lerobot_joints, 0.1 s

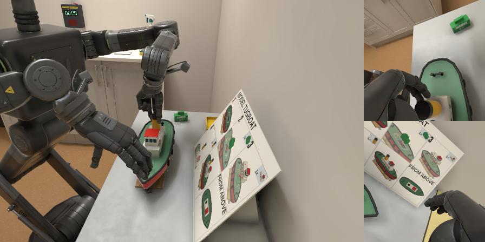R joints 97 62 -83 118 72 -69 41, 475 -221 213, 0 0 -100, 95 31 0, 96, tips 15 -12 123, 21 106 124, 4 106 125, -13 107 122, -28 104 102. L joints 103 22 -98 98 110 -103 -147, 405 87 163, 19 -18 -97, 71 -66 26, 37, tips 15 -21 124, 24 -73 126, 7 -73 125, -10 -40 66, -22 -39 59. Torso joints 272. Base. Camera 734 -539 552, -30 82 -49, 93 37 3
{"right_j1.pos": 96.5, "right_j2.pos": 62.1, "right_j3.pos": -82.6, "right_j4.pos": 118.0, "right_j5.pos": 72.5, "right_j6.pos": -69.5, "right_j7.pos": 41.2, "right_grip.pos": 100, "right_thumb_x.pos": 15.1, "right_thumb_y.pos": -12.1, "right_thumb_z.pos": 123.1, "right_index_x.pos": 21.1, "right_index_y.pos": 105.7, "right_index_z.pos": 124.2, "right_middle_x.pos": 4.0, "right_middle_y.pos": 106.4, "right_middle_z.pos": 125.3, "right_ring_x.pos": -12.5, "right_ring_y.pos": 106.7, "right_ring_z.pos": 121.6, "right_little_x.pos": -28.2, "right_little_y.pos": 104.4, "right_little_z.pos": 102.2, "left_j1.pos": 103.4, "left_j2.pos": 22.4, "left_j3.pos": -97.7, "left_j4.pos": 98.3, "left_j5.pos": 110.4, "left_j6.pos": -103.4, "left_j7.pos": -147.3, "left_grip.pos": 39, "left_thumb_x.pos": 15.1, "left_thumb_y.pos": -21.0, "left_thumb_z.pos": 124.1, "left_index_x.pos": 23.9, "left_index_y.pos": -73.1, "left_index_z.pos": 125.5, "left_middle_x.pos": 6.6, "left_middle_y.pos": -72.8, "left_middle_z.pos": 125.3, "left_ring_x.pos": -10.0, "left_ring_y.pos": -40.1, "left_ring_z.pos": 65.8, "left_little_x.pos": -21.5, "left_little_y.pos": -39.4, "left_little_z.pos": 59.4, "t1.pos": 272.2, "forward.pos": 0.0, "left.pos": 0.0, "turn_left.pos": 0.0}

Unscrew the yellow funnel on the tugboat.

{"right_j1.pos": 96.5, "right_j2.pos": 62.1, "right_j3.pos": -82.6, "right_j4.pos": 118.0, "right_j5.pos": 72.5, "right_j6.pos": -69.5, "right_j7.pos": 41.1, "right_grip.pos": 100, "right_thumb_x.pos": 14.9, "right_thumb_y.pos": -12.0, "right_thumb_z.pos": 123.1, "right_index_x.pos": 21.1, "right_index_y.pos": 105.6, "right_index_z.pos": 124.3, "right_middle_x.pos": 3.9, "right_middle_y.pos": 106.3, "right_middle_z.pos": 125.3, "right_ring_x.pos": -12.6, "right_ring_y.pos": 106.7, "right_ring_z.pos": 121.6, "right_little_x.pos": -28.2, "right_little_y.pos": 104.3, "right_little_z.pos": 102.2, "left_j1.pos": 103.4, "left_j2.pos": 22.1, "left_j3.pos": -97.6, "left_j4.pos": 98.3, "left_j5.pos": 110.0, "left_j6.pos": -103.7, "left_j7.pos": -148.4, "left_grip.pos": 38, "left_thumb_x.pos": 14.5, "left_thumb_y.pos": -21.1, "left_thumb_z.pos": 123.9, "left_index_x.pos": 23.9, "left_index_y.pos": -73.4, "left_index_z.pos": 125.5, "left_middle_x.pos": 6.6, "left_middle_y.pos": -72.7, "left_middle_z.pos": 125.3, "left_ring_x.pos": -10.0, "left_ring_y.pos": -40.1, "left_ring_z.pos": 65.8, "left_little_x.pos": -20.9, "left_little_y.pos": -39.5, "left_little_z.pos": 59.0, "t1.pos": 272.1, "forward.pos": 0.0, "left.pos": 0.0, "turn_left.pos": 0.0}
